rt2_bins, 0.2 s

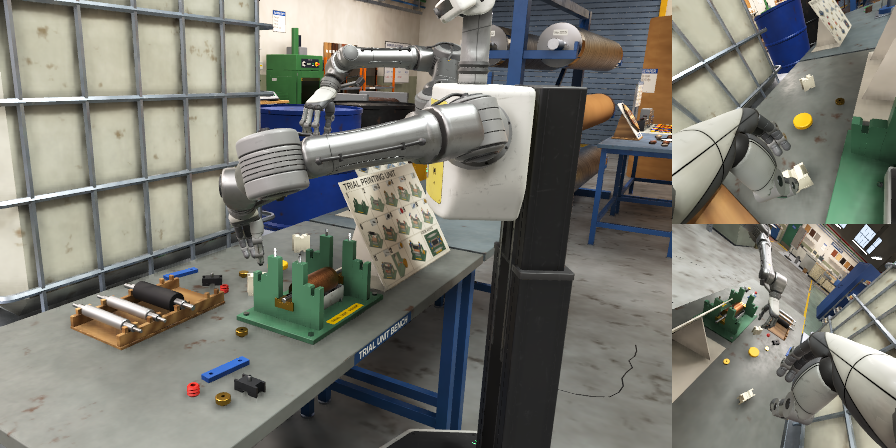R 407 -449 350, 0 0 -100, 57 82 0, 34, tips 14 26 134, 25 76 136, 7 76 136, -11 76 131. L 533 -33 101, -20 -6 -98, -31 95 0, 42, tips 14 -22 134, 25 -80 136, 7 -80 135, -11 -80 131. Base. Camera 318 1279 539, 2 -97 -26, -100 -3 2

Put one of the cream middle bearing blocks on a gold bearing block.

0 128 128 128 128 128 128 172 128 128 128 128 128 128 128 128 128 128 128 128 127 127 119 128 128 128 152 128 128 128 128 128 128 128 128 128 128 128 128 128 128 128
